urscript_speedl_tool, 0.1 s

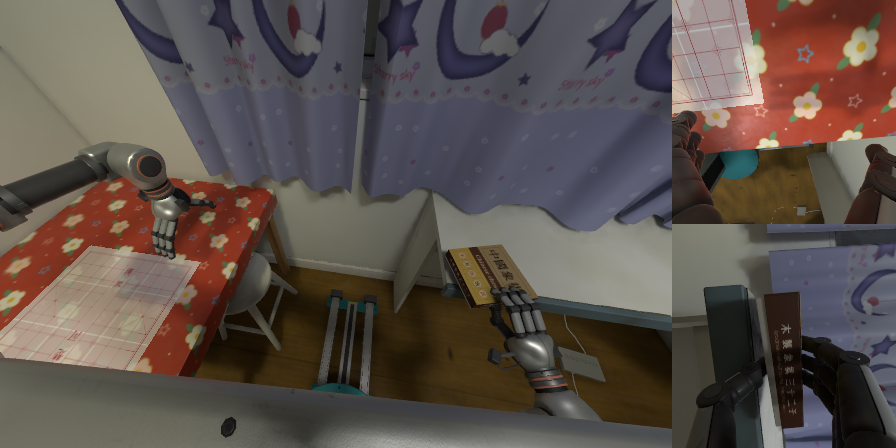R 395 529 212, -11 -4 99, 0 -100 -4, 28, tips 0 -23 144, 23 22 147, 0 22 146, -23 22 147. L -432 526 421, 2 100 0, 35 0 94, 126, tips 0 97 130, 23 -95 133, 0 -94 133, -23 -95 133. Base. Head 5 50. Camera 651, 0 77 64, 100 0 0

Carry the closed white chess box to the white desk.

speedl(in_tool([-0.195, 0.000, -0.030, 0.00, -0.43, -0.03]), a=5) # right
rq_move(229) # right
set_thumb([0.000, 0.000, 0.000]) # right
set_index([0.000, 0.000, 0.000]) # right
set_middle([0.000, 0.000, 0.000]) # right
set_ring([0.000, 0.000, 0.000]) # right
speedl(in_tool([0.000, 0.000, 0.000, 0.00, 0.00, 0.00]), a=5) # left
rq_move(0) # left
set_thumb([0.000, 0.000, 0.000]) # left
set_index([0.000, 0.000, 0.000]) # left
set_middle([0.000, 0.000, 0.000]) # left
set_ring([0.000, 0.000, 0.000]) # left
set_base([0.000, 0.000, 0.00])
set_head([0.00, 0.00])
